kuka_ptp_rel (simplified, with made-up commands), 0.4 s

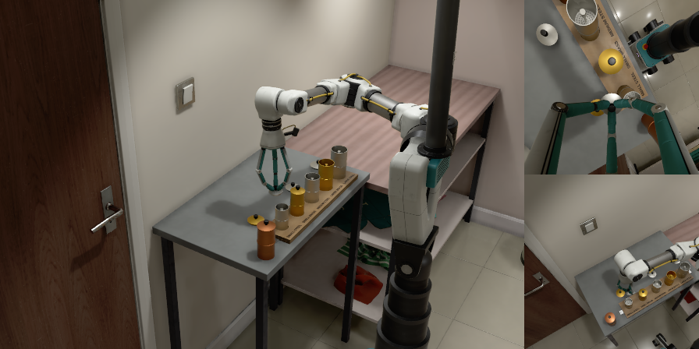R joints 92 32 -77 118 100 -100 -30, 478 -32 138, -10 3 -99, -45 89 7, 8, tips 0 -10 197, 9 5 198, -9 6 198. Torso joints 325. Base. Camera -366 1523 1223, 43 -75 -51, -87 -50 0

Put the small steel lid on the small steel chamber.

PTP_REL {A1 -1.91, A2 -1.33, A3 -0.79, A4 2.98, A5 -0.99, A6 1.74, A7 3.85}
GRIP(24.9)
SET_index({index_x -1.1, index_y 1.0, index_z 0.0})
